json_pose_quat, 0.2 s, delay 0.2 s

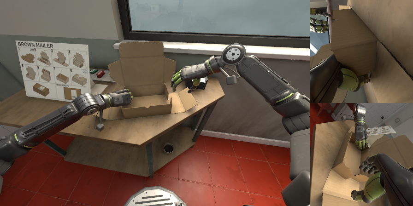R 506 -173 116, 23 17 -96, 12 97 20, 60, tips 15 9 124, 21 84 126, 4 84 125, -12 85 122, -27 87 109. L 563 108 28, 83 2 -56, -3 100 -1, 0, tips 16 -38 124, 21 -50 125, 5 -51 124, -12 -51 122, -26 -51 108. Base. Head -5 44. Camera 104 -8 429, 72 -7 -69, -9 -100 0
{"right": {"position": [0.506, -0.173, 0.116], "rotation": [0.110, 0.070, 0.987, 0.091], "gripper": 0.060, "thumb": [0.015, 0.009, 0.124], "index": [0.021, 0.084, 0.126], "middle": [0.004, 0.084, 0.125], "ring": [-0.012, 0.085, 0.122], "little": [-0.027, 0.087, 0.109]}, "left": {"position": [0.563, 0.108, 0.028], "rotation": [0.467, -0.016, 0.884, 0.001], "gripper": 0.000, "thumb": [0.016, -0.038, 0.124], "index": [0.021, -0.050, 0.125], "middle": [0.005, -0.051, 0.124], "ring": [-0.012, -0.051, 0.122], "little": [-0.026, -0.051, 0.108]}, "base": [0.000, 0.000, 0.000], "head": [-0.092, 0.764]}

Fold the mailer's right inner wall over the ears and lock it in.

{"right": {"position": [0.501, -0.239, 0.093], "rotation": [0.112, 0.062, 0.985, 0.117], "gripper": 0.059, "ring": [-0.012, 0.085, 0.121]}, "left": {"position": [0.563, 0.107, 0.024], "rotation": [0.480, -0.016, 0.877, 0.003], "thumb": [0.019, -0.074, 0.105], "index": [0.018, -0.023, 0.111], "middle": [0.004, -0.044, 0.120], "ring": [-0.012, -0.049, 0.122], "little": [-0.026, -0.051, 0.109]}}
